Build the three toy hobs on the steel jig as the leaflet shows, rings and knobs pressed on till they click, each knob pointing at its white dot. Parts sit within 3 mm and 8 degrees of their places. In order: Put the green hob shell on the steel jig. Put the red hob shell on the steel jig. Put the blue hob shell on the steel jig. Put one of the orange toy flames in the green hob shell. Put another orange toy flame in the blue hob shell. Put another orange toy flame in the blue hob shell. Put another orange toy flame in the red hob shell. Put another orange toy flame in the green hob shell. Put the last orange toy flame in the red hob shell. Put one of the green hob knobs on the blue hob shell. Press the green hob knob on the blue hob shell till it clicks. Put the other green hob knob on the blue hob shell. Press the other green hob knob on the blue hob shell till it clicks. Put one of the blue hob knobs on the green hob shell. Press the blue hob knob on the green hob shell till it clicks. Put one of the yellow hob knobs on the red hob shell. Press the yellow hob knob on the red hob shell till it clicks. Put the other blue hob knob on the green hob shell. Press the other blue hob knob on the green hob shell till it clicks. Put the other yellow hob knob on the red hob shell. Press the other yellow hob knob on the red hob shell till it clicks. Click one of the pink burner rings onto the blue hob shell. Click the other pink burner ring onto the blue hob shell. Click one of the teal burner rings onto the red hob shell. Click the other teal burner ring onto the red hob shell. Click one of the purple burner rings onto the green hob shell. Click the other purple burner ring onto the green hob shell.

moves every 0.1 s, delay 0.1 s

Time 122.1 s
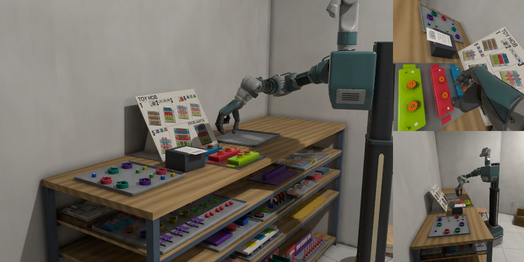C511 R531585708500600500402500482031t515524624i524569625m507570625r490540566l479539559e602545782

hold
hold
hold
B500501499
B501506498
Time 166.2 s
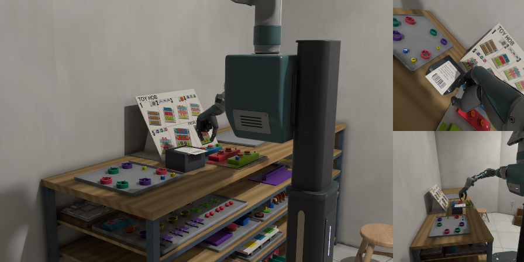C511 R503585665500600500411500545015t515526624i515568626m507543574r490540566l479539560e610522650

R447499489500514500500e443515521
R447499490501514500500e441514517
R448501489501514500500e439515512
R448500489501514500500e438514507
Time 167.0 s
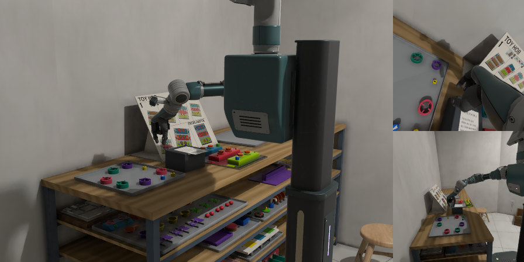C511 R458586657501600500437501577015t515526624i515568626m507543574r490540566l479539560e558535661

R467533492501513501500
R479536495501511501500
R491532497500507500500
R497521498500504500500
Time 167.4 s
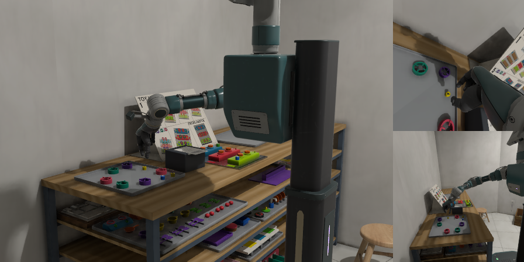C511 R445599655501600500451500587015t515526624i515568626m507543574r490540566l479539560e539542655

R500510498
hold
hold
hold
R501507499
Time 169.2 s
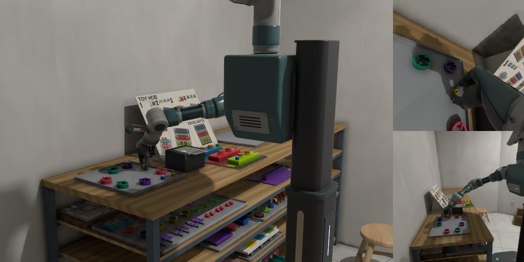C511 R445610655500600500453500588006t515531625i516560626m507543574r490540566l479539560e537548652

Rt500503499i500496499
Rt500506498i501493498m500500498r500500498l500500498
R501493499500499500500i501493497m500500497r500500497e502493503
R501480499500497500500t500508498i501491498m500500497l501500497
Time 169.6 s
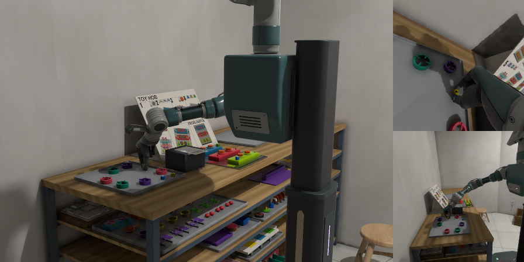C511 R445610655501600500453501588004t515532625i516559626m507543573r491540565l479539559e537548652

R502466500500491500500i501492498m500500497r500500497
R507458502500482500500t501508498m500500497r499500497l500500498
R517457506500476500500m500500497l500500498
R529460512499473500500
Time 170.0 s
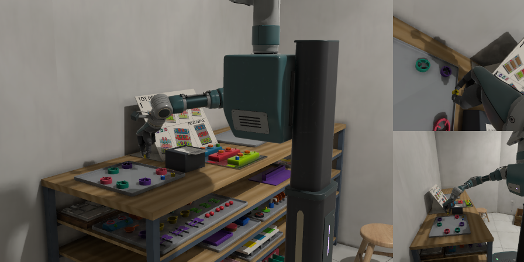C511 R447596656500600500437500578004t515532625i516558626m507543569r490540561l479540556e542542656

R539470516499472500500m500501498r500501499l500501498e558477513
R546482518499471500500e564479508
R550492519499471500500
R552498520499471500500
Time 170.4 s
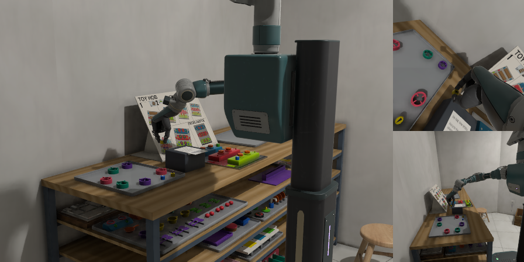C511 R465585663501600500411500545005t515532625i516558626m507544567r490541560l478540554e566532662

R552500521499471500500
R552500521499471500500
R552500521499471500500
R552500521499471500500
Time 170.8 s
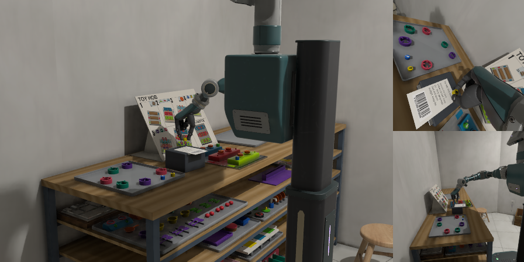C511 R487585672501600501400501504005t515532625i516558626m507545567r490541560l478540554e589527659

R551503521499471500500
R550508520499471500500
R546517517499472500500
R538529514499472500500
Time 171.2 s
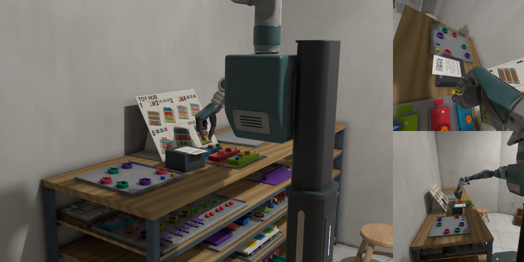C511 R508587681500600501407500463005t515532625i516558626m507545567r490541560l478540554e600526655

R526535510499476500500
R514532505500483500500
R506521501500491499500
R503510499
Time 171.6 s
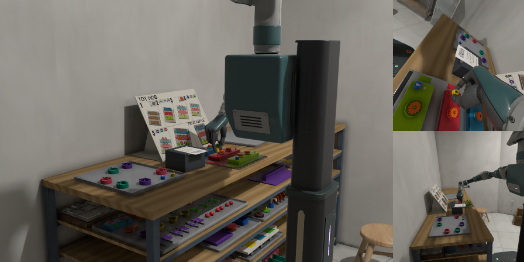C511 R517601685499600500422499437005t515532625i516558626m507545567r490541560l478540554e597530656

hold
R501500498501500500500
hold
hold
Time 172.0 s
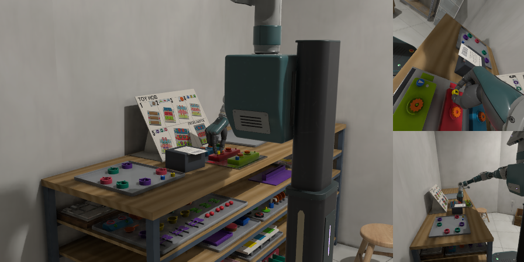C511 R518602685500600500423500436005t515532625i516558626m507545567r490541560l478540554e596531656

hold
R499499499
R498499499500501500500
R498501499
R499502499
R500503498e496498502
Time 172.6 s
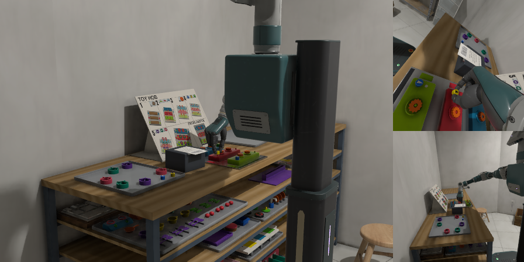C511 R517603686500600500423500437005t515532625i516558626m507545567r490541560l478540554e595531656

R500503498e496498502
R500502499e499501500
R501503498
hold
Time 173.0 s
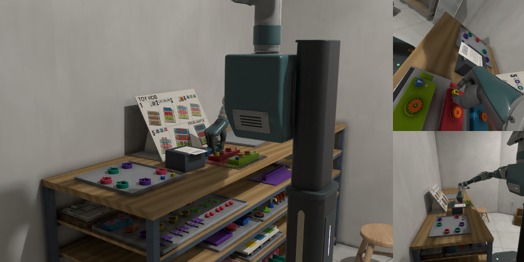C511 R517604686500600500423500437005t515532625i516558626m507545567r490541560l478540554e595530656

hold
Rt501506499i501494498r500501499
Rt500502500i500498500r500500499
R500499499t500499500i500501500r500499500
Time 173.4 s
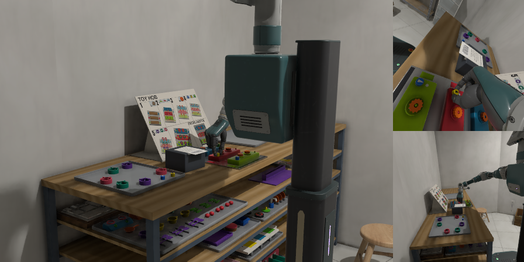C511 R517604685500600500423500437005t515532625i516558626m507545567r490541559l478540554e595531656

Ri500501500r500500501
Rt500498500i500502500
Rt500498500i499503500
Rt500495499i499507499m500500501r500500501l500500501
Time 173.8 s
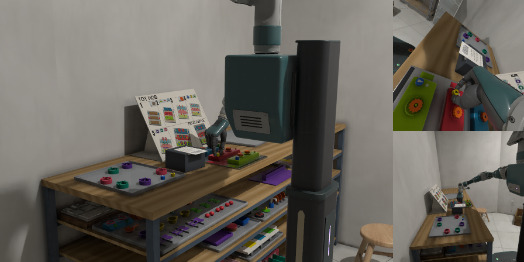C511 R517604686500600500423500437007t515530625i516560626m507544567r490541560l478540553e595531656

Rt500495499i499508499m500500502r500500502l500500502
Rt500498500m499501503r500500503
Ri500502500m499500502r500500503l500500502
Rm500500502
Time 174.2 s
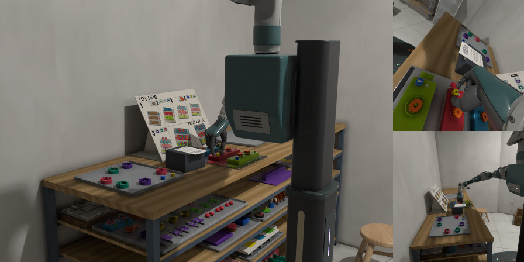C511 R517604686500600500423500437016t515525624i515567625m507545569r490541562l478540555e595531656

Rt500501500m500500502r500500502l500500502
Rm500500502
Rm500500502r500500502l500500502
Rm500500502r500499501
Rr500499501
R500498498m500500502l501499501
R500492498
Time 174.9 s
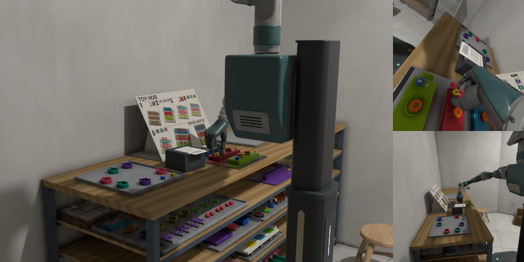C511 R517604686500600500423500437015t515526625i515568626m506544573r490540566l478540559e595531656

R501486500m500499501
R505488503500502500500
R509494506500504500500
R511498508500505500500
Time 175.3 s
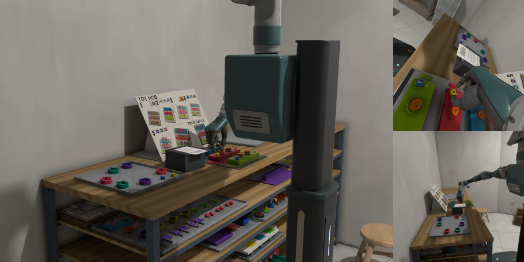C511 R519600687500600500422500438014t515526625i515567625m506544574r490540566l479539559e596529656

R510500507500505500500
R506502503
R502505500
R500509499
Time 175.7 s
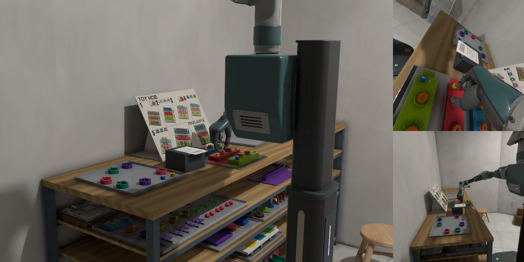C511 R522601689500600500418500442014t515526625i515567625m506543574r490540566l479539559e598529655

R500512499
R501516499
R502519500i499503501
R503519501
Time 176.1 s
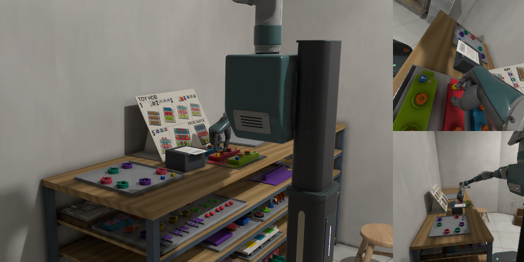C511 R521602689498600499418498442012t515526625i516563624m506543574r490540566l479539559e597530656

R504517501i499506502
R503510501i499507503
R503502501i498508503
R502495500
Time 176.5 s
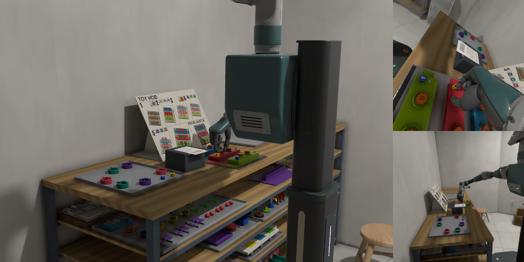C511 R521602689498600499418498442013t515526625i516565625m506543574r490540566l479539559e597530656

R500489499i499506501
R498489498i499502500
Ri500497499
Ri501496499
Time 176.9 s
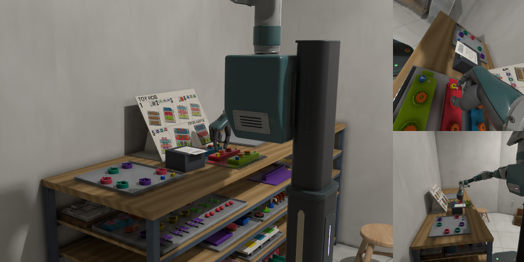C511 R522599690500600500418500442016t515526625i514571626m506543574r490540566l479539559e598529655

hold
R500497498
R496489493
R491480487
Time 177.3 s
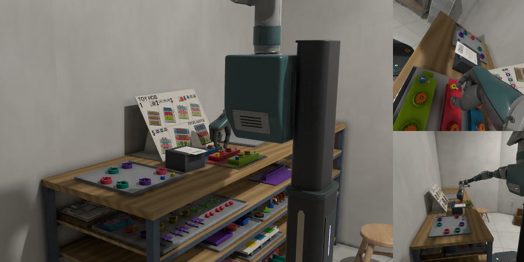C511 R522598689500600500418500442014t515526625i515568626m506543574r490540566l479539559e599529655

R482475478
R474474470
R469478464
R467484461e492496504
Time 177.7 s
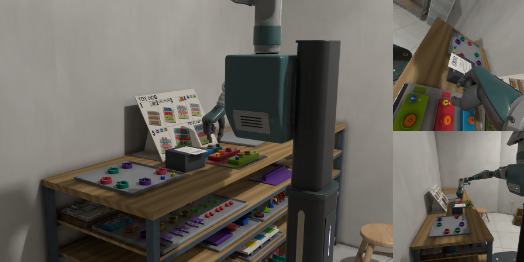C511 R513588679500600500418500442014t515526625i515568626m506543574r490540566l479539559e600527655

R466490460
R466495460
R466499459
R466500459
